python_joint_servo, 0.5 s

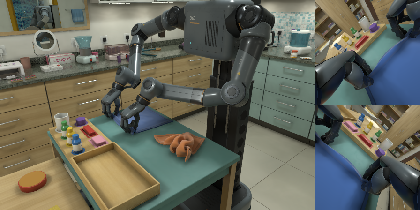R joints 17 75 -65 114 5 -37 79, 477 -278 18, 1 0 -100, 100 10 1, 12, tips 16 26 123, 24 55 125, 6 55 125, -13 41 67. L joints 26 13 -67 91 -3 -68 64, 481 -96 18, -1 -2 -100, -97 26 0, 12, tips 16 -27 124, 24 -56 125, 6 -56 125, -13 -40 67. Torso joints 729. Base. Camera 969 755 544, -56 -73 -39, -79 61 -2
right.servo_j([0.293, 1.315, -1.132, 1.984, 0.093, -0.639, 1.384])
right.gripper.move(0.012)
right.move_thumb(0.016, 0.026, 0.123)
right.move_index(0.024, 0.055, 0.125)
right.move_middle(0.006, 0.055, 0.125)
right.move_ring(-0.013, 0.041, 0.067)
left.servo_j([0.454, 0.231, -1.168, 1.583, -0.059, -1.184, 1.115])
left.gripper.move(0.012)
left.move_thumb(0.016, -0.027, 0.124)
left.move_index(0.024, -0.056, 0.125)
left.move_middle(0.006, -0.056, 0.125)
left.move_ring(-0.013, -0.040, 0.067)
torso.move(0.729)
base.move(0.000, 0.000, 0.000)

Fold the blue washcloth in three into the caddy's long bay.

right.servo_j([0.286, 1.311, -1.131, 1.975, 0.084, -0.632, 1.388])
right.gripper.move(0.000)
right.move_thumb(0.018, 0.045, 0.119)
right.move_index(0.023, 0.043, 0.122)
right.move_middle(0.006, 0.044, 0.121)
right.move_ring(-0.013, 0.041, 0.066)
left.servo_j([0.450, 0.233, -1.172, 1.576, -0.066, -1.178, 1.120])
left.gripper.move(0.000)
left.move_thumb(0.018, -0.040, 0.121)
left.move_index(0.023, -0.044, 0.123)
left.move_middle(0.006, -0.046, 0.123)
